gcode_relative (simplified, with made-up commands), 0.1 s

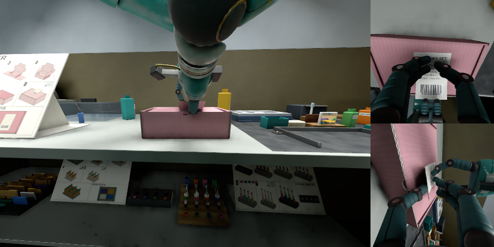R 534 -19 110, 92 0 -39, 39 0 92, 15, tips 0 -17 146, 12 15 146, -12 15 147. L 616 -17 94, 2 0 -100, 1 -100 0, 6, tips 0 12 145, 12 -11 147, -12 -11 147. Base. Head 0 12. Camera 181 0 112, 98 0 -20, 0 -100 0

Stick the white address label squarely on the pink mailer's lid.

T1 G91 G1 X-0.7 Y0.0 Z-0.6 A0.0 B0.0 C0.0 S14.0
T2 G91 G1 X0.0 Y0.0 Z0.0 A0.0 B0.0 C0.0 S14.4
